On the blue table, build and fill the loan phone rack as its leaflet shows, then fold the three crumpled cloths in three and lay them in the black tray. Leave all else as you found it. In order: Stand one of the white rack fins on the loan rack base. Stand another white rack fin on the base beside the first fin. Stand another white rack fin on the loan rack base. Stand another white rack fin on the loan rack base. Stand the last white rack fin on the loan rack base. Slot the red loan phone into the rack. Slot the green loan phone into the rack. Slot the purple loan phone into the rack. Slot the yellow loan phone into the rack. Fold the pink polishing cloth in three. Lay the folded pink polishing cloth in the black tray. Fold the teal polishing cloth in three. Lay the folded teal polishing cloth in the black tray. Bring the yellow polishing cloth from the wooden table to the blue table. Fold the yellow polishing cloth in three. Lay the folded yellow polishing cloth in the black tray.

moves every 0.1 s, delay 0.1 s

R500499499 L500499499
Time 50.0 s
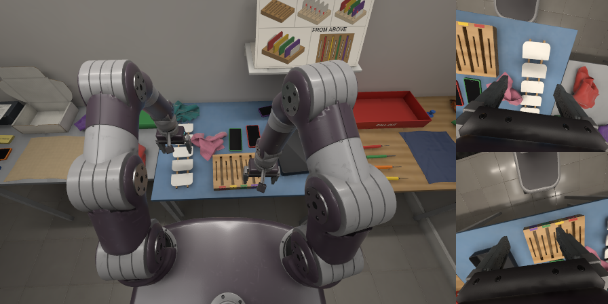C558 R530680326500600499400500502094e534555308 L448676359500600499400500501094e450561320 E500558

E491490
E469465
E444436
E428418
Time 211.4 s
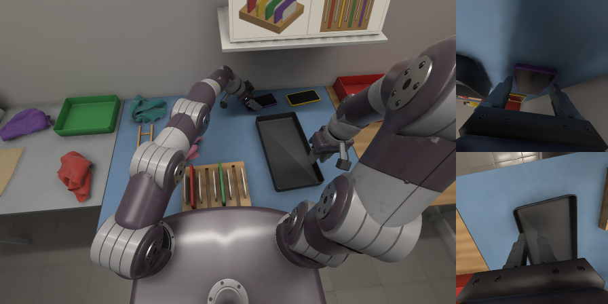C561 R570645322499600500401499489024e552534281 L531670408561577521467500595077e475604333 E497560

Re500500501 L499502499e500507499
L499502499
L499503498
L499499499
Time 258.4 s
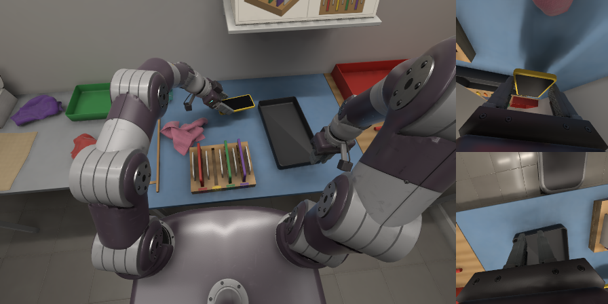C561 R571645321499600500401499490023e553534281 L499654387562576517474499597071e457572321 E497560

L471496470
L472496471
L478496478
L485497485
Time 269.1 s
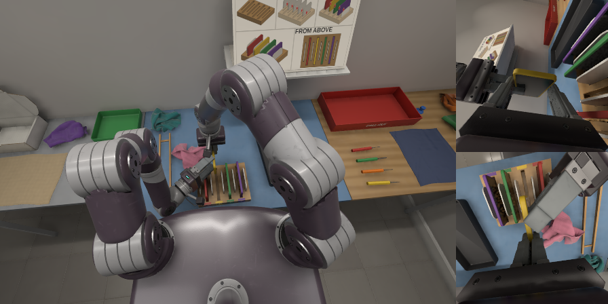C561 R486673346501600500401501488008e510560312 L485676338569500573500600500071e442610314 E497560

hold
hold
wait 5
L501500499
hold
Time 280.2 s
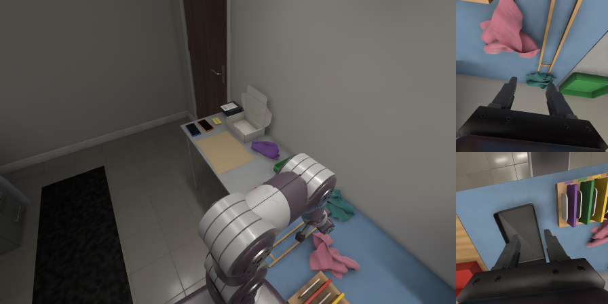C544 R616671226499600501448499585050e586552214 L592685341551582526454500589061e536577306 E562543

hold
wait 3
E495501
E477506
E446513
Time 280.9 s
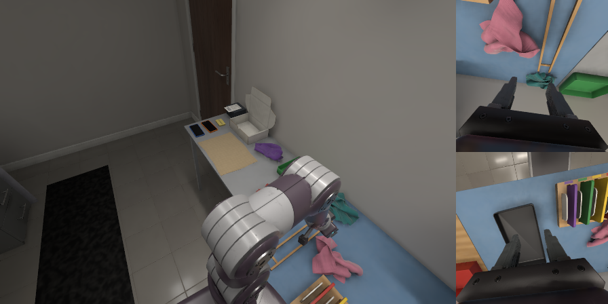C543 R616671225499600501449499586050e586552214 L593686340551582526455500589061e536577306 E563543

E413521
E384528
E367533
E362534
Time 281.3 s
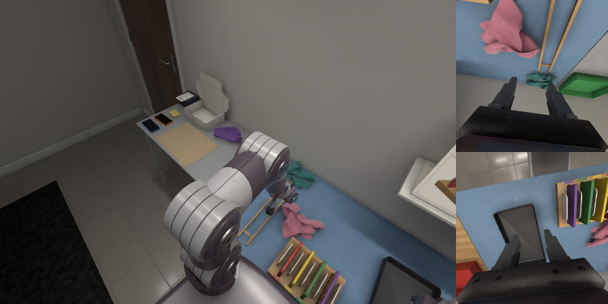C548 R611669262499600501425499566050e586550242 L554684365541582540429500571061e510575315 E545547

E372531
E395526
E428517
hold
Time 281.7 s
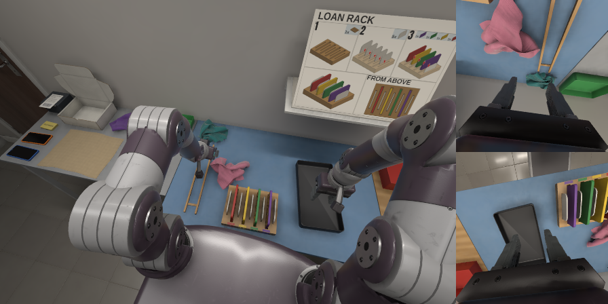C556 R575667319499600500401499515050e565547289 L472681375513582556402500522061e462572309 E512555

hold
hold
hold
hold
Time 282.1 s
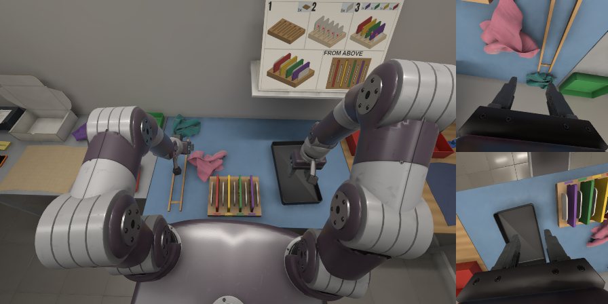C558 R563666329499600500400499502050e557547297 L453680370505582557400500509061e452572304 E505557

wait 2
L501500500501502502500
L503501502502504505500
L505502504503507509500e506506499
R499500499 L506503506503510511500
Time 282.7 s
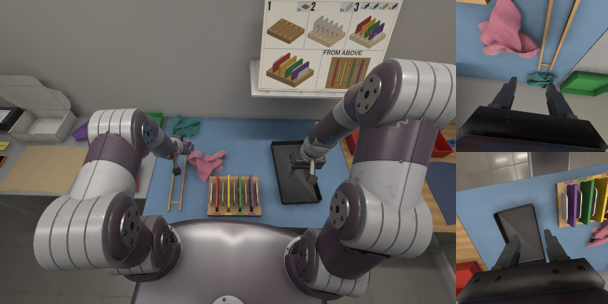C558 R563666329499600500400499502050e557547297 L454681371504581558401497512061e453573303 E505557

R495501502 L505505506500512511500
R488503506500500500495 L505506505497513510500
R476506512500499500500 L504506504495514509500
R465509517500498500497 L503506504494514509500
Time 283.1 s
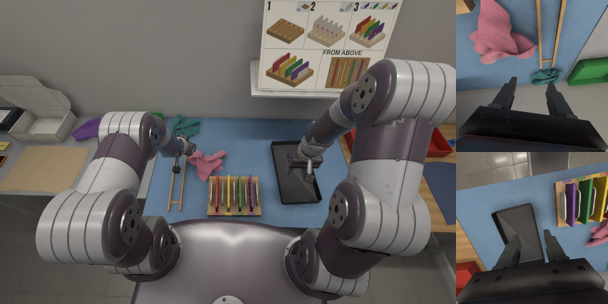C558 R560667330499600500400499502045e555547299 L456683374501581558406481529061e455576305 E505557

R459511520501497500500 L503506505494514509500
R458512522501497500496 L503507504493514508500
R457512522500497501500 L503507503493514508500
R457512522500497501496e487510511 L503506503493515508500e502499520
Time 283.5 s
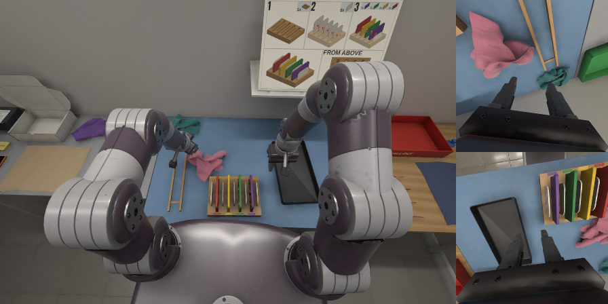C558 R544672339500600500400500498038e546553306 L458687376502587549418473550061e456577310 E505557

R458511522501498501500e487510507 L504506504493515507500e502494529
R461511520501498501500e488511506 L504506503494514506500e502494529
R475507512e489512505 L502503501497509504500e501496519
R491502503 L501500500499503501500
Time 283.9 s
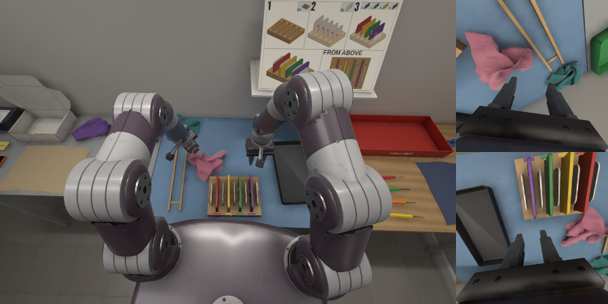C558 R527677349500600500400500494034e535561312 L459690378502592540435471570061e457576320 E505557

R499499499e500501499 Le500497508
Re501501499 Le500495511
hold
hold
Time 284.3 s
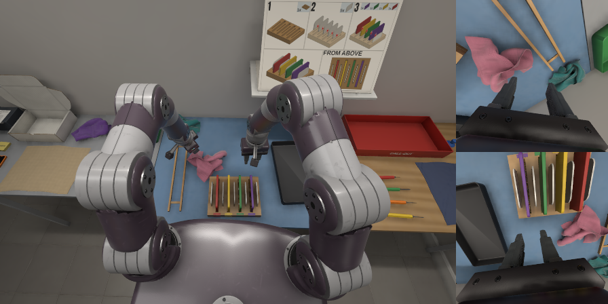C558 R524678350499600501400499494034e534563312 L459690378502592539437471572061e457575324 E505557

hold
hold
hold
R498500500500500500496
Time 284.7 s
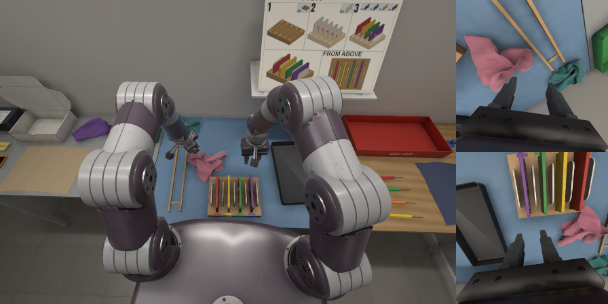C558 R524679350499600501400499494034e534563312 L459691378502592539437471572061e457575324 E505557

R485504507500499500500 L502502500498506503500
R471510515500498500500 L503505503495512505500
R469514515 L503506505494514505500
R474515511500499500500 L503506504494514504500
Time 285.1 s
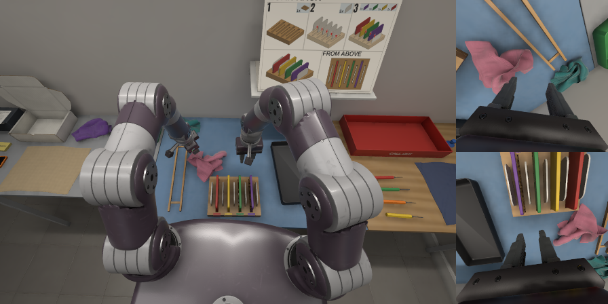C558 R518681354499600500400499493030e530567315 L460692379502594535445472578061e457576326 E505557

R479515507 L502505503494513504500
R482514504 L503504501495512503500
R483514504 L504503501496512503500
R482515505 L504503503495513503500
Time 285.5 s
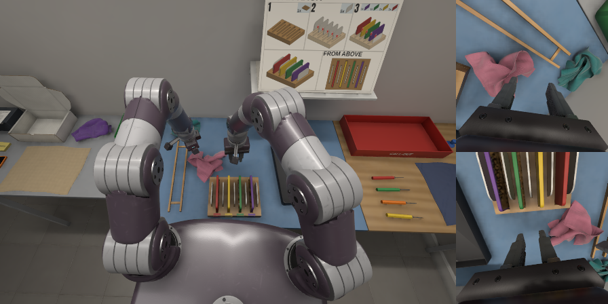C558 R508688357500600500400500492030e524575317 L461695380502596526463476590061e458578331 E505557

R479518507 L503505504494515504500
R478520507 L503507504493516504500
R478519506 L504506504493516503497
R482515505 L504505503494516502500
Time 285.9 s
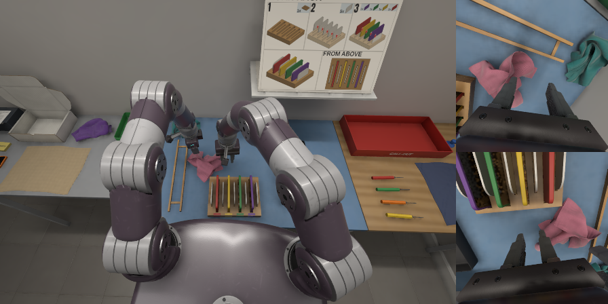C558 R499696361500600500400500492030e518585320 L462698382501599517486484598061e459582334 E505557

R488510502 L504505503494516502483
R494505501 L504505504494516502500
L504506504494516502494
L503504503495513501500
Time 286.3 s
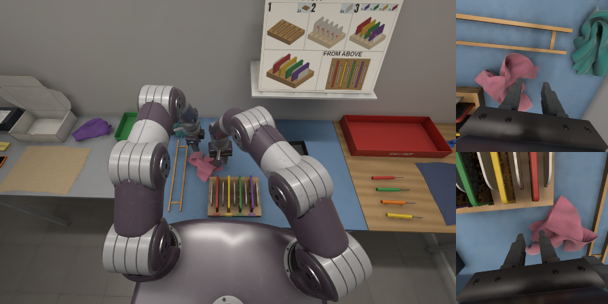C558 R493701363500600500400500492030e514592321 L464701384501600506511493599040e460588337 E505557

R501499499 L502502502496509501500
L501501500498505501500
L501500499500502500500
hold
